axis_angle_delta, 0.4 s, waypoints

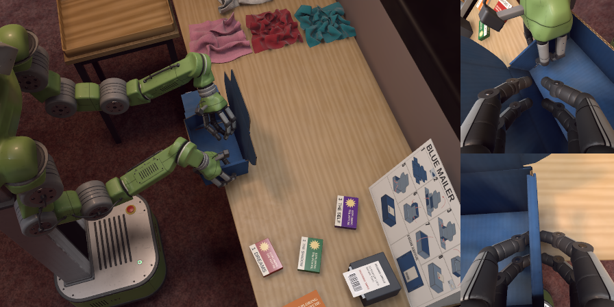R 591 -114 786, 50 0 -87, -1 -100 0, 4, tips 18 -10 144, 18 9 144, -18 11 143, -18 -9 143. L 612 -9 880, 13 -62 -78, -75 46 -48, 12, tips 19 12 146, 18 -15 147, -18 -14 147, -18 15 147. Base. Camera 529 -974 2398, 5 50 -86, 97 -25 -9

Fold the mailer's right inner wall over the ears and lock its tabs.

right position: 0.0 -0.1 0.1; rotation: 0.60 -0.77 0.23 0.1; gripper: 0.0; thumb: 0.0 1.2 -0.6; index: 0.0 -1.9 -0.9; middle: 0.0 -1.4 -0.6; ring: 0.0 1.3 -0.6
left position: 0.9 -4.0 -0.8; rotation: -0.55 -0.11 0.83 0.4; gripper: 0.0; thumb: 0.0 -0.8 0.0; index: 0.0 0.8 0.0; middle: 0.0 0.8 0.0; ring: 0.0 -0.9 0.0
base: 0.0 0.0 0.0
